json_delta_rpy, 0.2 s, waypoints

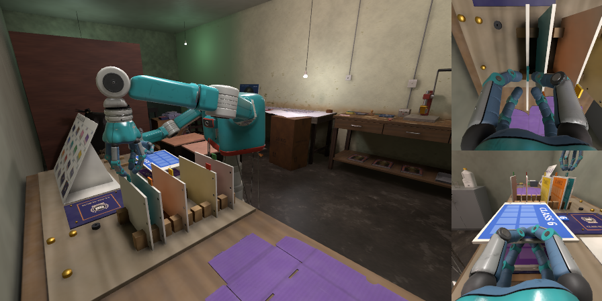R 458 129 97, -34 94 -6, 69 20 -70, 4, tips 0 -7 122, 7 0 123, 0 10 123, -10 0 123. L 516 571 199, 1 0 -100, -41 -91 0, 24, tips 0 19 123, 19 0 123, 0 -19 123, -19 0 123. Base. Camera 452 1148 410, -32 -90 -30, -94 34 -1

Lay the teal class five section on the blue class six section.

{"right": {"position": {"x": -1.0, "y": 0.0, "z": -3.7}, "rotation": {"roll": 0.5, "pitch": 0.4, "yaw": 0.0}, "grip": 0.00, "thumb": {"thumb_x": 0.0, "thumb_y": 23.9, "thumb_z": -18.2}, "index": {"index_x": -32.2, "index_y": 0.0, "index_z": -29.3}, "middle": {"middle_x": 0.0, "middle_y": -33.8, "middle_z": -28.9}, "ring": {"ring_x": 32.7, "ring_y": 0.0, "ring_z": -27.9}}, "left": {"position": {"x": 0.1, "y": -1.2, "z": -14.6}, "grip": 0.20, "thumb": {"thumb_x": 0.0, "thumb_y": 0.3, "thumb_z": -0.7}, "index": {"index_x": 0.7, "index_y": 0.0, "index_z": -0.4}, "middle": {"middle_x": 0.0, "middle_y": -0.7, "middle_z": -0.4}, "ring": {"ring_x": 0.1, "ring_y": 0.0, "ring_z": 0.0}}}
